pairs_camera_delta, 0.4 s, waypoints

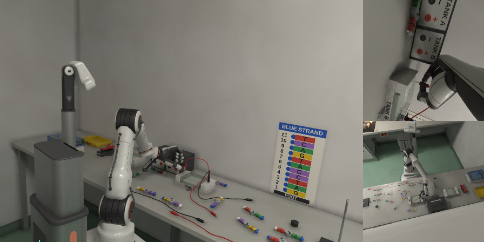R 28 282 1700, 86 51 -1, 13 -21 97, 0, tips 25 52 154, 26 79 157, 9 64 89, -14 61 79, -31 59 72. Base. Camera 720, 7 -98 -21

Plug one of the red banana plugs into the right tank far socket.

position x=+0 y=+7 z=+2 thumb thumb_x=+0 thumb_y=+5 thumb_z=-2 index index_x=+1 index_y=-7 index_z=-4 middle middle_x=+0 middle_y=+0 middle_z=+0 ring ring_x=-1 ring_y=+0 ring_z=+0 little little_x=+1 little_y=-1 little_z=+1
